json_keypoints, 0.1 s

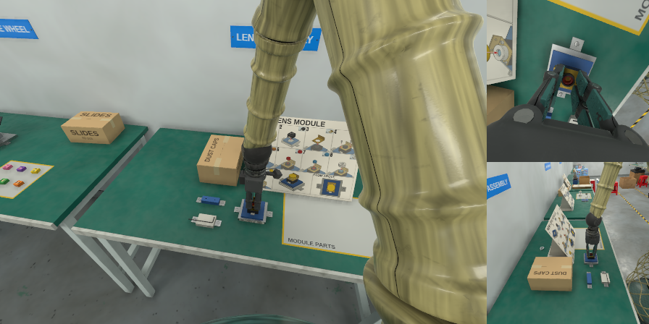R 594 -177 65, 0 0 -100, -91 41 0, 25. Base. Camera 132 -21 667, 73 -19 -65, -25 -97 0
{"arm": {"points": [593.8, -177.4, 185.5, 614.1, -186.5, 65.5, 573.4, -168.2, 65.5]}, "base": [0.0, 0.0, 0.000]}

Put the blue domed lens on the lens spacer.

{"arm": {"points": [594.0, -177.6, 197.2, 614.3, -186.7, 77.2, 573.6, -168.4, 77.2]}}
